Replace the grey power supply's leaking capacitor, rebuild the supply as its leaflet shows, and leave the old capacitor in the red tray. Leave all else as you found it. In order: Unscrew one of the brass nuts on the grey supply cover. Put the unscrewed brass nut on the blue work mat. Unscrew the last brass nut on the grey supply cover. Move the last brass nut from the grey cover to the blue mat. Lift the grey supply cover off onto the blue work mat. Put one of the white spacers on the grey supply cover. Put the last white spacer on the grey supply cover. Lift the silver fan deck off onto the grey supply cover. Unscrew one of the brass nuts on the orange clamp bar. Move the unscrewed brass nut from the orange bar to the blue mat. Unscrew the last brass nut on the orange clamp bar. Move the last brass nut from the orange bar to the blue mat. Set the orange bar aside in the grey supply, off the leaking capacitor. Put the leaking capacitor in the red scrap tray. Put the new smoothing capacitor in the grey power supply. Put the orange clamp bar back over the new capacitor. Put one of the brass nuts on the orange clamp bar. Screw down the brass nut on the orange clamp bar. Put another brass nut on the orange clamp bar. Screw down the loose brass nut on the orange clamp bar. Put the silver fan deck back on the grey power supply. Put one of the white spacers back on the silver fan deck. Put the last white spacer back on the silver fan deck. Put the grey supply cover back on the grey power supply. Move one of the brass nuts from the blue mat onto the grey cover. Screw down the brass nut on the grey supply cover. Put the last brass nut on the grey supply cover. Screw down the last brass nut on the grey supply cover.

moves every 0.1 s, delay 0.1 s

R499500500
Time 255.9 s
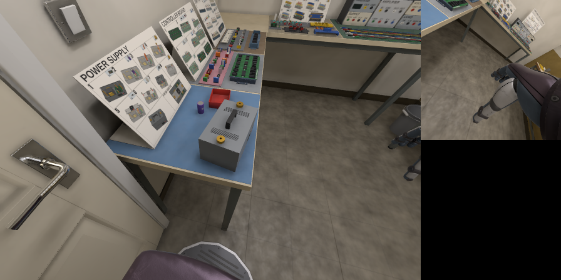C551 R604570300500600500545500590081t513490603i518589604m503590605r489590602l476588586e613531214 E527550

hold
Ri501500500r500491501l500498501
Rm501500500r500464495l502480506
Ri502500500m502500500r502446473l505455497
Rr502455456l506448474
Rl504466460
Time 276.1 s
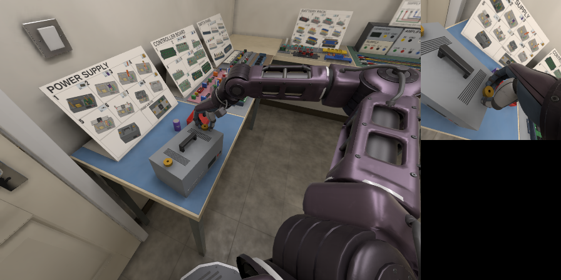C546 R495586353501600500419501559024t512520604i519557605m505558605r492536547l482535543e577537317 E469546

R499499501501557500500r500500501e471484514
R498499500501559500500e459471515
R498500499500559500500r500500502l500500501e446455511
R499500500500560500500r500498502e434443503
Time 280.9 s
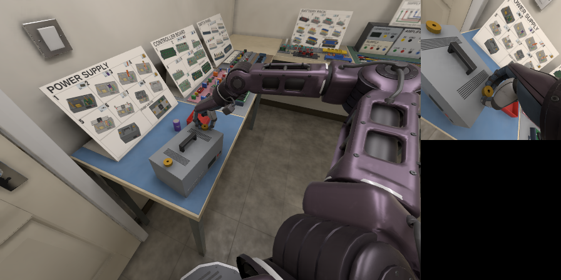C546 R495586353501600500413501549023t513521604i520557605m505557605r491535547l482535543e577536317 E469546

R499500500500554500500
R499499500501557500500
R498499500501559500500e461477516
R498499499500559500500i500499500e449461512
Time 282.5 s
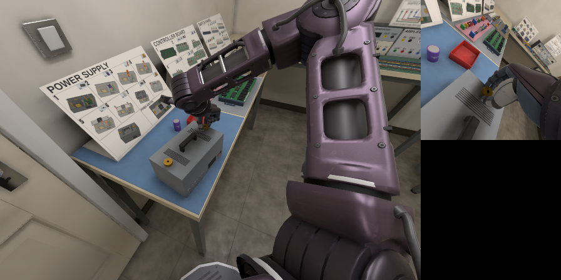C546 R495586354500600500546500589019t512522605i520554606m506554606r491534555l482533550e544511321 E469546

R499500499500497500500t501513496i499494498m499494497r500500497l500500498e501498498
R499500499500487500500t501514496i499493498m499493497e510499497
R499499499500474500500i499492498m499492497l501500498e525506498
R500499498499461500500t502513496r500500498l501501498e545521500
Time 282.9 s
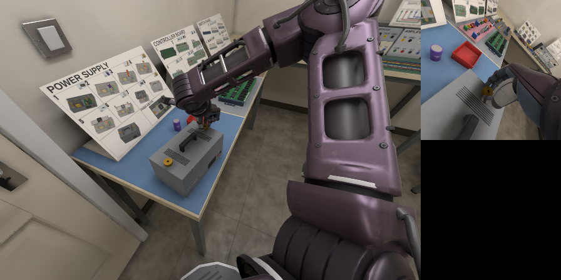C546 R495586354500600500540500592017t512524604i520554605m505554605r491534553l482533548e545510320 E469546

R499500498500451500500r500500498e560539500
R499500498500447500500r500500498l500500498e561555499
R499499499501446500500e556556494
R500499499500446500500t500512497r500500498l500500498
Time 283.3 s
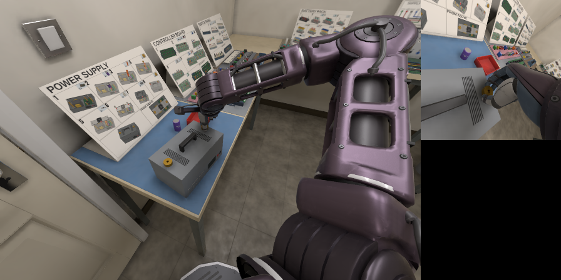C546 R495586353500600499480501598016t513525604i520554605m504554605r492534551l482534546e564523320 E469546

R500499499500445500500
R500499499500446501500
R500499499500447501500t499512496r500501498l500501499e506518500
R500500499501447500500
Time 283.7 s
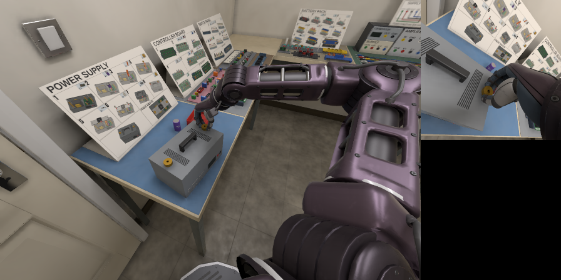C546 R495586353500600499414501552016t514525604i520554605m504553605r492534549l482534544e577537317 E469546

R499500499501446500500
R499499499500445500500
R499499498500446501500
R499500498500452501500e470499516
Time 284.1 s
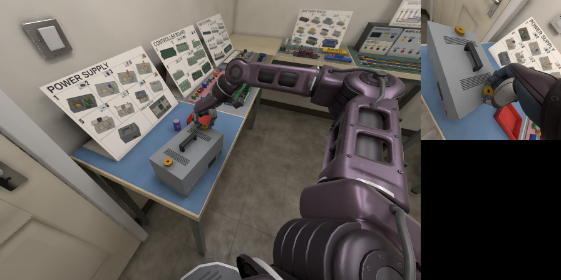C546 R495586354501600500402501482016t513525604i520554605m504553605r492534548l482534544e569540323 E469546

R499499498500460501500
R499499498501466500500m501494498r500501499l500501499e473495511
R499500498501474500500e477488507
hold
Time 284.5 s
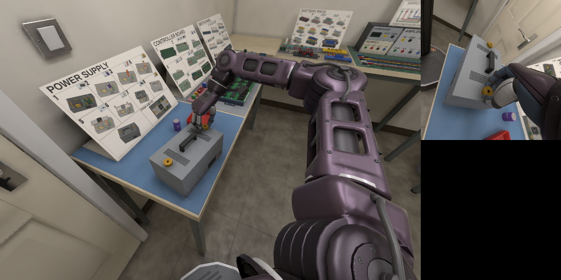C546 R495586353500600500425500434016t513524604i520553605m505553605r492535547l482535543e558538327 E469546

R500499499500496499500
hold
hold
R500499498501502500500t499510497i499495498m500496498r500501500
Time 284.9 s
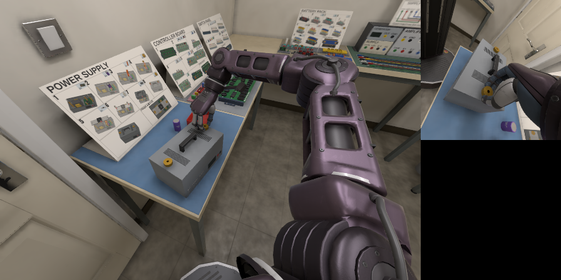C546 R495586354500600500430500429017t513524604i520553605m505553605r492535547l481535543e557537327 E469546

R500499498501508500500t500504499i499498499m500499499r500501500
R500499499500526500500t500499500i500501500m500501500r500499500
R500499499500545500500t500497500i500503500m500503500r500499500
R500499499500555500500i500503500e540496479
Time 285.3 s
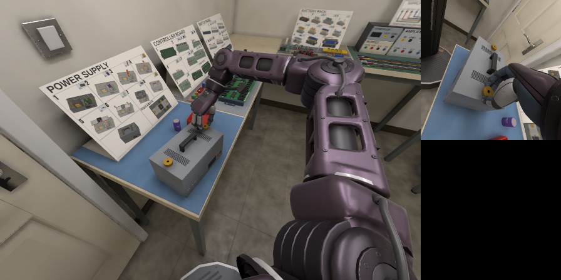C546 R495586354501600500415501447020t512522604i521554605m505555605r492535547l481535543e565537324 E469546

R500499498500556501500
R499499498501553501500t501500500e528498482
R499499498500550501500
R499499499500549500500e512501492
